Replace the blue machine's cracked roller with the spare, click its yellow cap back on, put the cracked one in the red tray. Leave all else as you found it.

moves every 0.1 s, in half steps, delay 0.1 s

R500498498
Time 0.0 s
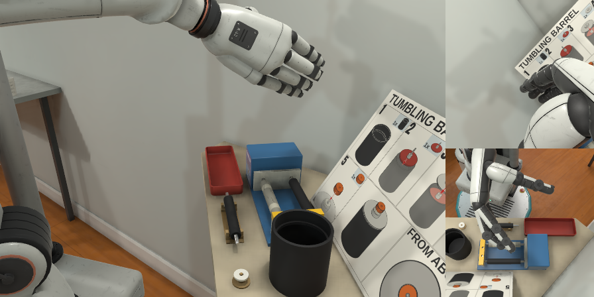C526 R529535435536535587581533453137t521485675i530648677m506649678r482650673l460647646e382520352

Ri499500500m500498500
Ri497500500m500473498r500485502l500497502
Ri494500500m501437479r501441491l502469509
Ri493500499m502423446r502416458l509424494
Rm503444439r503429424l510414454
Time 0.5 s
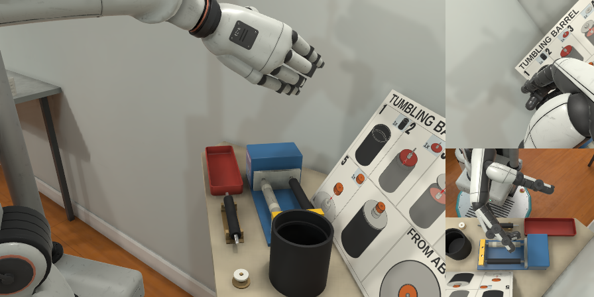C526 R529535435536535587581533453119t521485675i525648677m506601666r483608670l461627654e382520352

Rm502477456r501467434l505445433
Rm501495483r501494465l502484452
Rm500498491l500501479
Ri499501500m500500494r501501497l501502493
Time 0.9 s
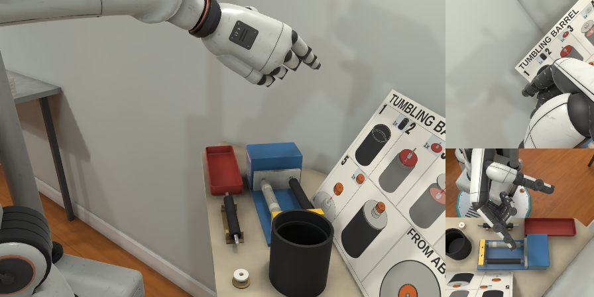C526 R529535435536535586581533453097t521484675i522643678m509562610r485556595l469554590e382520352

R496504498496498500500t500506501i499496500
R492508497492496499500t500511501i500491500
R488512495484494499500t500508501i500495500l501500499
R487518493476492498500t500506500i500496500
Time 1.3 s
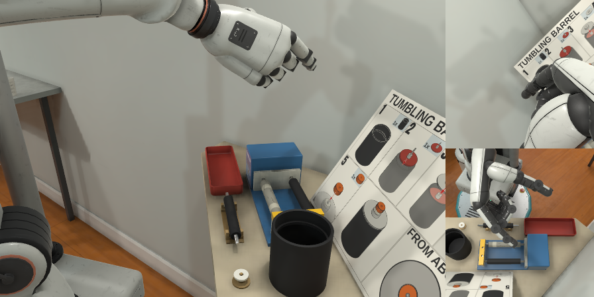C526 R528537435535539586582531453085t522493676i521636678m509562606r486557594l469556585e382520352

R485524491472490498500t500502500i500499500
R483528489470488499500t500510501i500490501m500500498r500500498l500500498
R483530487468488499500t500503500i500499500m500500499r500500501l501500500
R485530485466488499500t500510501i500492501m500500498r500500499l500500499
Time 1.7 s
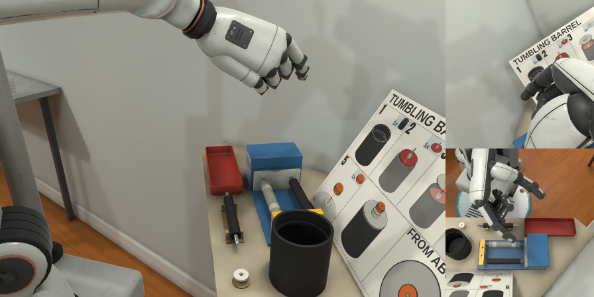C526 R524544432528556578587520454076t522500677i521630679m509562605r486557593l470556584e382520352

R487530483466486499500t500498499i500504499m500500501r500500501l500500501
R490530479466486501500
R492530477466488501500
R494528477466488499500t500498500i500502500
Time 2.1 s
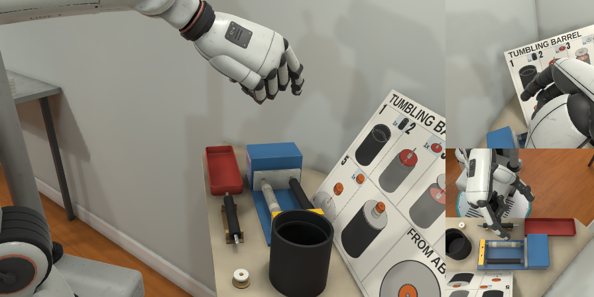C526 R520553427521577561591507460077t522499676i521633678m509562605r486557594l469556585e383520351

R496528478468488501500l501500500
R498530476468488501500
R500530474466488501500
R500528472466488501500
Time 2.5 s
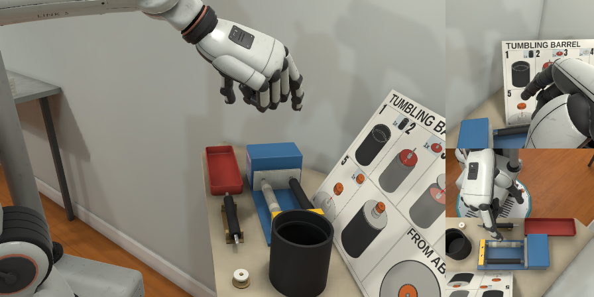C526 R520560421516590542595498468078t522499676i521634678m509562605r486557594l470556585e386519352

R502528472468488503500
R504528472468488503500
R508526473466488503500
R510526473466486503500
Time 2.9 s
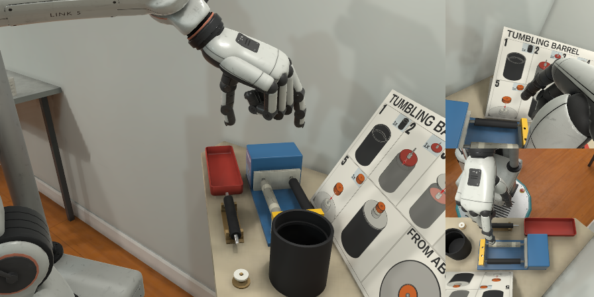C526 R520566414511597522597494477078t522499676i521634678m509562605r486557594l470556585e389518353

R512526473468486503500
R514528473468488503500
R514528475468488503500
R516528475468486503500
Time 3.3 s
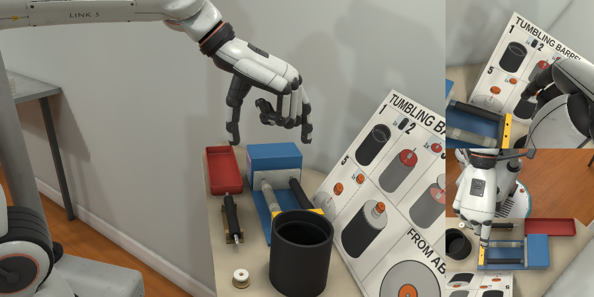C526 R523573406507600495599493490078t522499676i521634678m509562605r486557594l470556585e395516356

R520526478468486503500
R522528478467486505500
R522528480469486505500
R522526482471488506500
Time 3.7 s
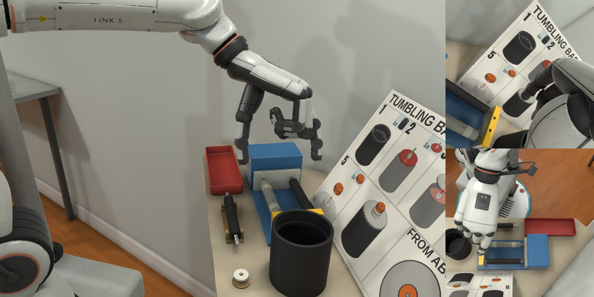C526 R527578401504597474600496502078t522499676i521634678m509562605r486557594l470556585e401515359

R517520487478490504500
R513516491484492503500
R507508493490494501500
hold
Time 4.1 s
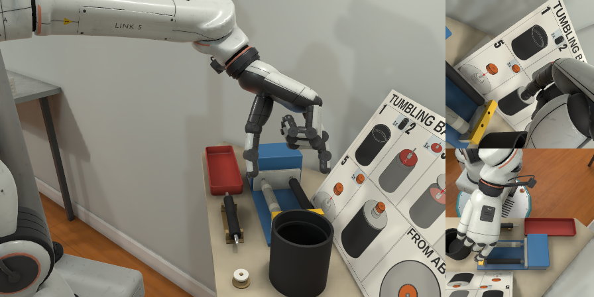C526 R531582398503592460600500509078t522499676i521634678m509562605r486557594l470556585e407514363

hold
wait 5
R498500498
R498510498e498512498
R498526498e498530500
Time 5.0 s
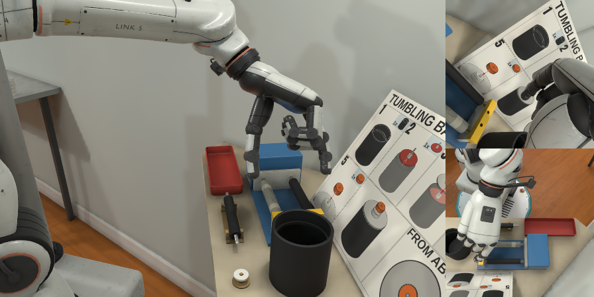C526 R531582398504591459600500510078t522499676i521634678m509562605r486557594l470556585e407514363

R498542498e498542500
R500546498e498544500
R500540498e498542500
R498530498e498536500
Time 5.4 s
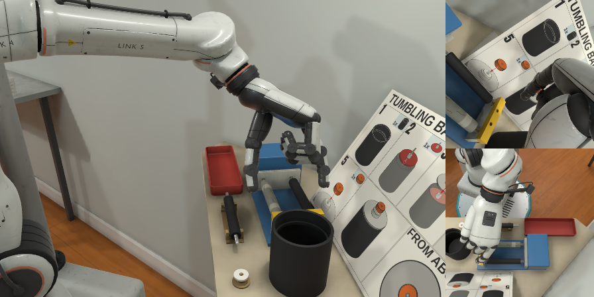C526 R531591398504591459600500510078t522499676i521634678m509562605r486557594l470556585e407522363

R498514498e498520500
hold
hold
hold
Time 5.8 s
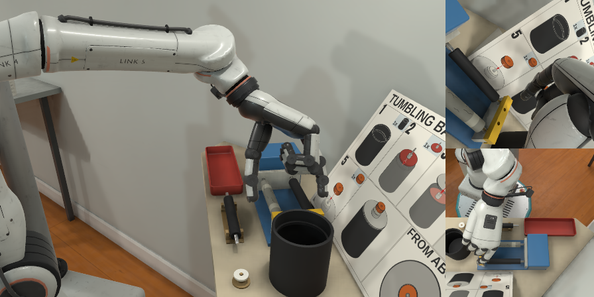C526 R531595397504591459600500510078t522499676i521634678m509562605r486557594l470556585e407527363

hold
R510510499
R520524498
R524540496
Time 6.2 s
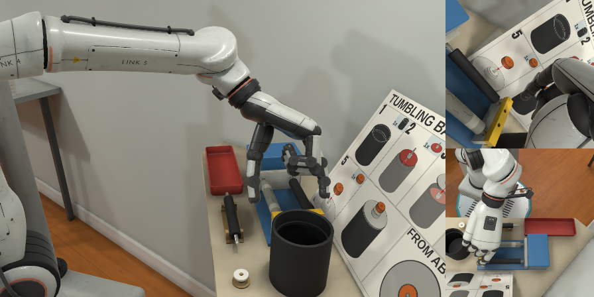C526 R533598397503591459600501510078t522499676i521634678m509562605r486557594l470556585e409526364

R524546498
R514542497500498498500
R504530498t500504500i500497500
R498516498t500509500i500492500
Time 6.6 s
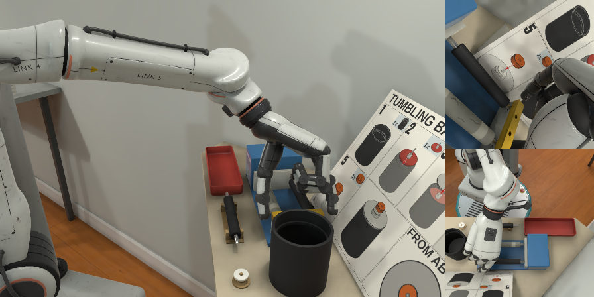C526 R536606397504591459599501510078t522499676i521634678m509562605r486557594l470556585e412526366

Rt500513500i500488500
R498500498t500512500i500488500
Rt500503500i500499500
Rt500514501i501489501m500500497r500500497l500500497
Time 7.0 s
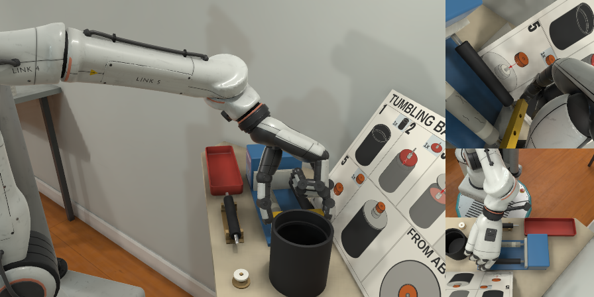C526 R536607397504591459599500511065t522507676i521624678m509562605r486557594l470556585e412526366

Rt501527499i502476499m500499495r500500496l501500496
Rt501534498i502470498r500500496
R500498498500502500500m500500495r500500496l501501496
R500496498t501536497i502468497m501500496r500500496
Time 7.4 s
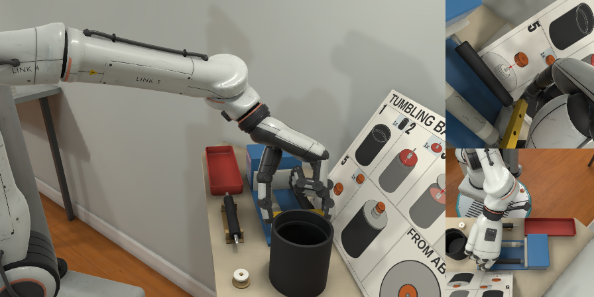C526 R536607397504591459600500510063t521508677i522623678m509561600r486557589l470556580e412526366

R500494498500502500500m501500496r500501496l501501497
R500492498m500500496r500501496l500501497
R500494498500504500500t502536497m500500496r500501496l500501497
R500496498m500500496r500501496l500501497
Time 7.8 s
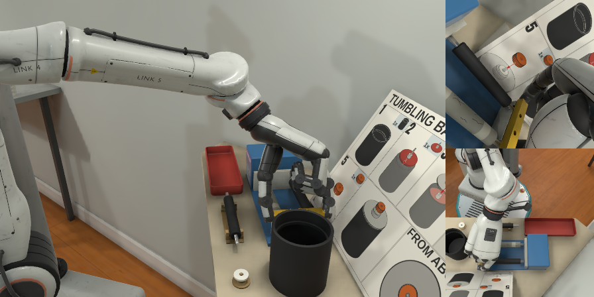C526 R536606397503591459600500508063t521508677i521623678m509562594r486558584l470558576e413526366

R500494498m500500496r499501497l500501497
R500492498
R500492498m500501497r499502498l500501498
R498494498500498500500
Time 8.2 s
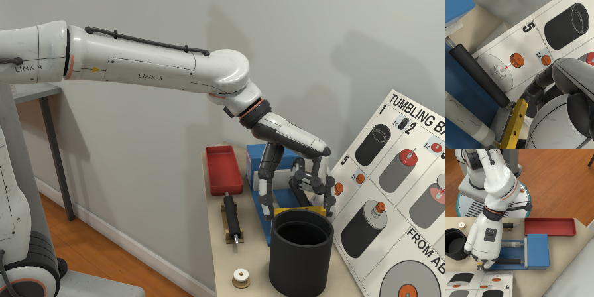C526 R537605397503591459600500508063t521508677i521623678m509562591r486558581l469559573e413526366

R498494498m500502499
Rr500502499
hold
hold
R498478500
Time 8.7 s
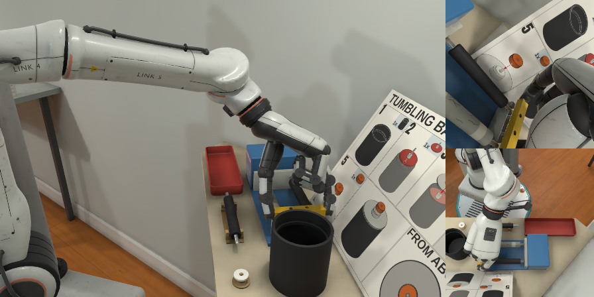C526 R537605397504591459600500509064t521508677i521623678m509564589r486561580l469559572e412526366

R498458504500498498500
R494448524493488493500
R488454545485480491500
R485462559481474488500
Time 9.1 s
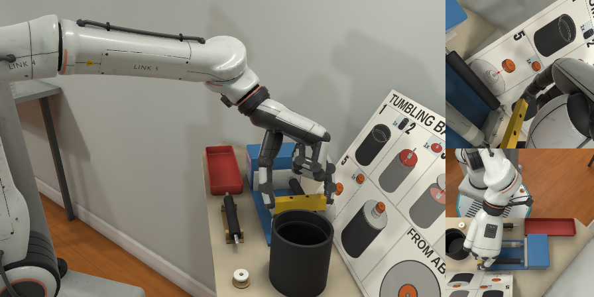C526 R536596400509589456599497515064t521508677i521623678m509564589r486561579l469559572e411526365

R485474561481472488500
R485480561481470488500
R483482561481470486500
R483486561481470486500t503536497i502467497
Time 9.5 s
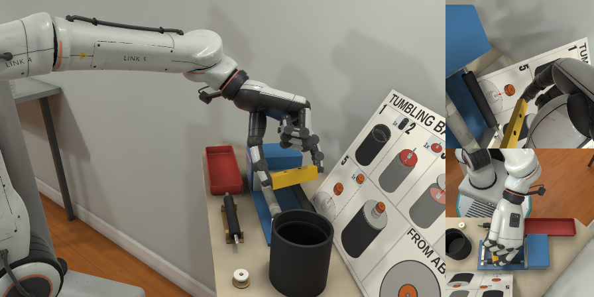C526 R534590412525581447594493534064t521508677i521623678m509564589r486561579l469559572e410526364

R485490561479470488500
R485496559481470488500
R485502559481470488500
R485506559481470486500
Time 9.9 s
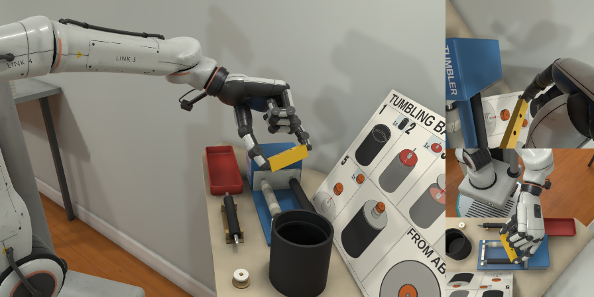C526 R532588426545569443583491555064t522508677i521623678m509564589r486561579l469559572e410526363

R485510559481470486500
R485512557481470486500
R485510555481472488500
R487510555481472488500
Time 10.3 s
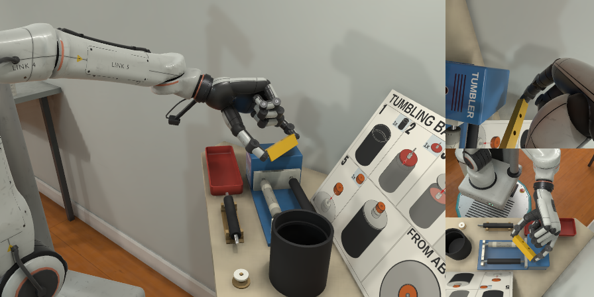C526 R530589439564555446568493573064t522508677i521623678m509564589r486561579l469559572e411526365

R488508549483474489500
R491506533489480493500
R494504522494486496500
R497502508498492498500
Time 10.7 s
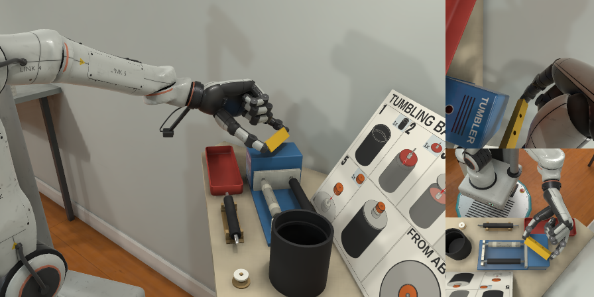C526 R529590451577542453553499585064t522508677i521623678m509564589r486561579l469559572e413526367

hold
R500498498500500500500t501536496i503467497
R500498498
R500498498
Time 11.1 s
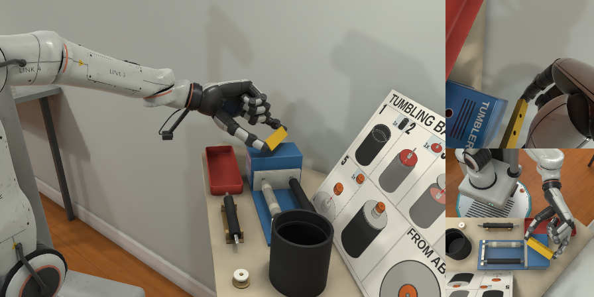C526 R528590452579541455550500587064t522508677i521623678m509564589r486561579l469559572e413526367

hold
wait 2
R500498496
hold
R500498498
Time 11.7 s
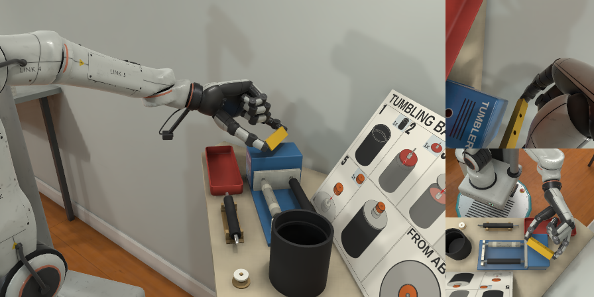C526 R529590452579541455550500587064t522509677i521623678m509564589r486561579l469559572e413526366

hold
hold
R500512498
R500524500498500502500t500526498i502475498
R500524500t500509500i501492500
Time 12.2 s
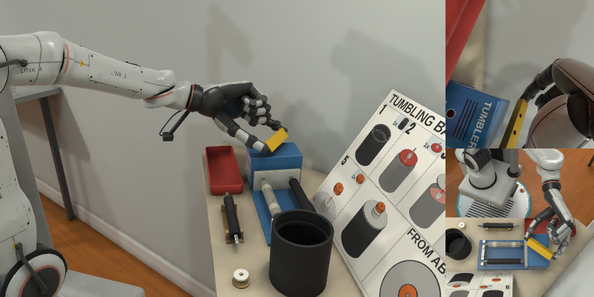C526 R529593452579541454550501587064t522509677i521623678m509564589r486561579l469559572e413526368

R500514500t500499500i500501500
R500506498t500499500i500501500
Rt500498500i500501500
Rt500498500i500502500
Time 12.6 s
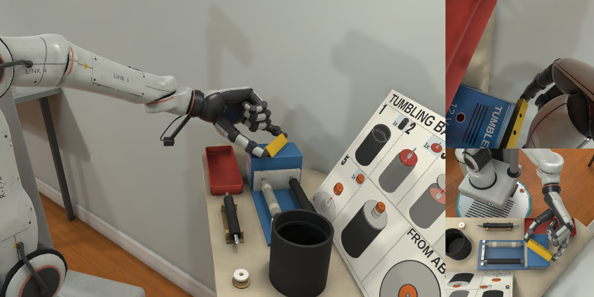C526 R529595452579541454550501587068t522506677i521626678m509564589r486561579l469559572e414526369

Rt500494500i500505500m500499502r500499502l500499502
Rt500492500i500509500m500499508r500500505
Ri500506500m500497511r500498505l501497507
Rt499497500m500498510r500497509l501499504
Rm500500508l501498508
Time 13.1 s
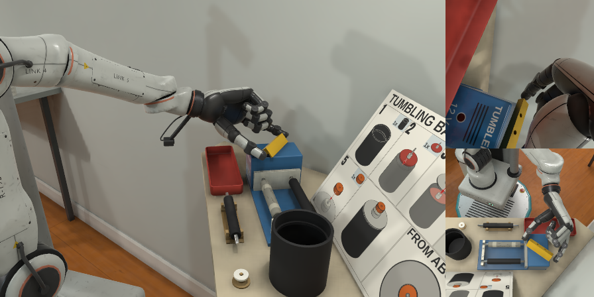C526 R529595452579541454550501587079t522498677i521634678m509561599r486560585l469557577e414526368

Rr500501505
R500494498t500501500r500500503l501499505
R498478498m500500501r500500503
R498464496502500498500t500502500i500498500m500500501r500498503
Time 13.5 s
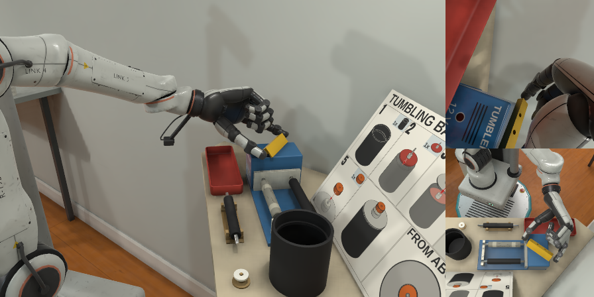C526 R529594452579541454550501587079t521498677i521634678m509562605r486558592l470555584e414526368

R497462488510506497500t500507500i500492500l500500501
R496468478518514496500t500511500i500488500
R494480471522518496500t500511500i500489500
R493492469523518494500t500511500i500489500
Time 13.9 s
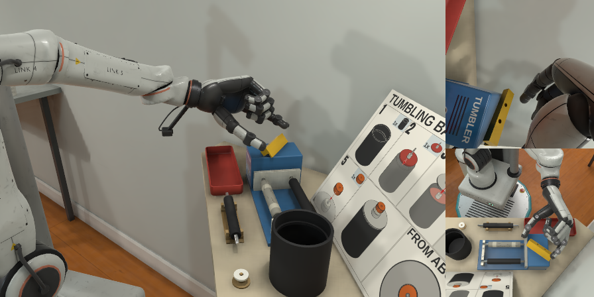C526 R528587448576544453557490582062t521509677i521622678m509562605r486557594l469555585e411526364

R493498467525520494500t500510500i500488500
R493500467525520494500t500510500i500488500
R495496469523520494500t500510500i500488500
R493496469523520494500t500509500i500488500
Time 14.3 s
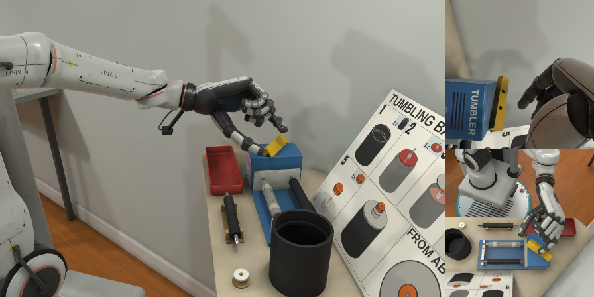C526 R526587442572549451566474571045t521520677i521610678m509562605r486557594l469555585e410526362

R493498469523520494500t500509500i500494500
R493498467525520494500t500510500i500494500
R493500467523520494500t500503499i500495499r500500499l501500499
R493504469523520494500t501512498i502483497m500500497r500501497l501501497
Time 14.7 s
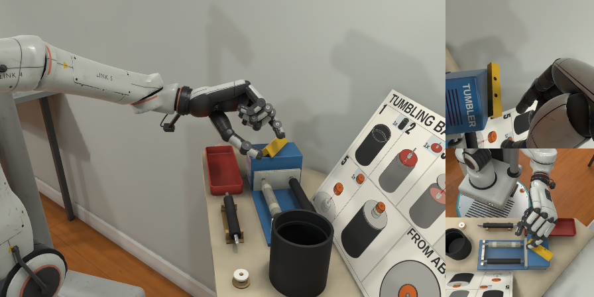C526 R524587435567556451573459554029t522531677i521600678m509562605r486557594l469555585e409526360

R494510471520520496500t500502500i500499500m499500500r500501500l501500500
R494514471520518496500t501508499i501494499m500500499r500500499l500500499
R494520471518516496500t499497501i499508501m500500502r500500502l500499502
R494522473518516496500l500500501
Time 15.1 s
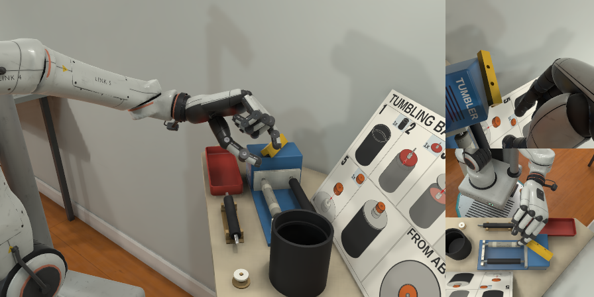C526 R523591428563562453578447534018t522538676i522592677m509562604r486557593l470556583e409526360

R496526476516516495500i499506501
R496528476516516495500
R494530475516514497500
R494530477514512497500
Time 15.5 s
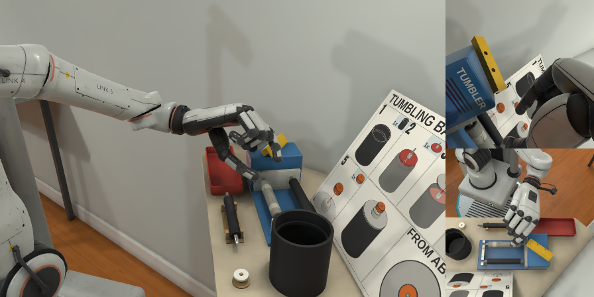C526 R522596424560565454579442520025t521534677i522598678m509562605r486557594l470556585e410526361

R496526482512510497500
R497522486508508499500
R499512492504506498500
hold
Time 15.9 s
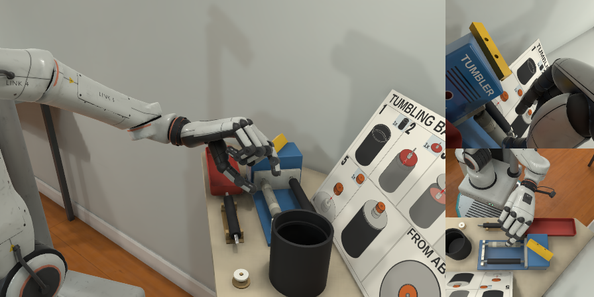C526 R521602421558568456578439509025t521534677i522598678m509562605r486557594l470556585e411526363

hold
hold
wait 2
R505516492t500505500i500496500
R511534487
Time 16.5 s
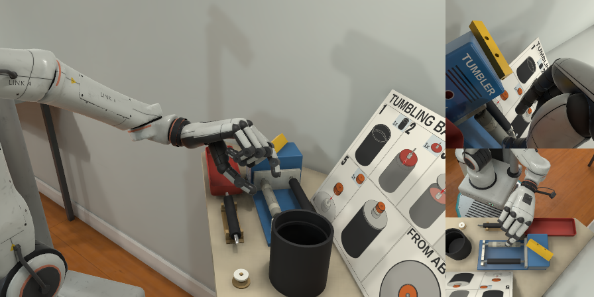C526 R521602421558568455578439509025t521534677i522598678m509562605r486557594l470556585e411526363

R515542483t500505500i499496500
R515534483t500503499i500498499r500500499
R509518491t501507498i501493498m500500497r500500497l500500498
R502506494t500504500i500496500m499500500r499500500l501500500
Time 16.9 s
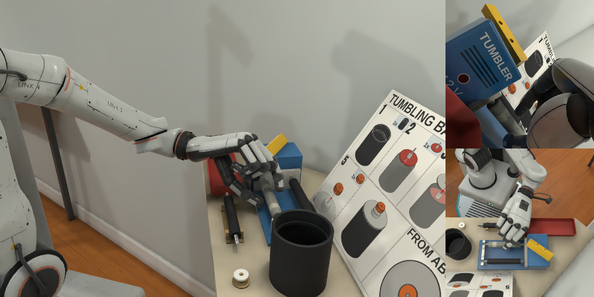C526 R524610418558568455578439509017t521540676i521594678m509562605r486557594l470556585e413526367

Rt500508501i500492501m500500501r500500501l500500501
Rt499507501i500493501
Rt500499500i500499500
Rt500503498i500497498m500500498r500500498l501500498
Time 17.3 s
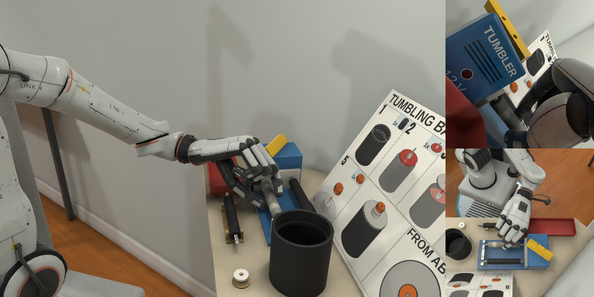C526 R524611418558568455578439509007t522547677i522587678m509562605r486557594l469556585e413526367

Rt501509496i501492496m500499495r500500496l501501496
R501498490t501513496i502489496r500500496
R502494482t501511497m500500495r500500496l501501496
R502482480t501512497i502490497m500500495r500500496l501501497
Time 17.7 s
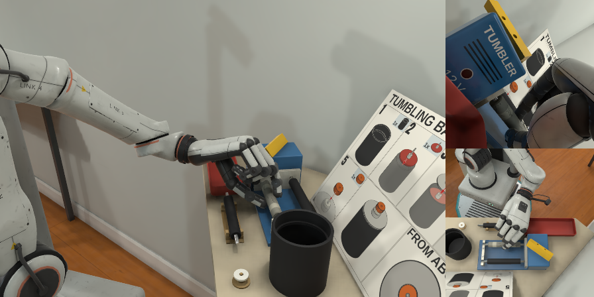C526 R524611416558568455578439509005t522547675i523585677m509561601r486557590l470556581e412526366

R499468488500500502500i501490497r500500496l501501497
R482450494498500506500m500500496r500501496l500501497
R462440499495500512500m500500496r500501496l500500497
R431456504492502519500m500500496r499501496l500501497
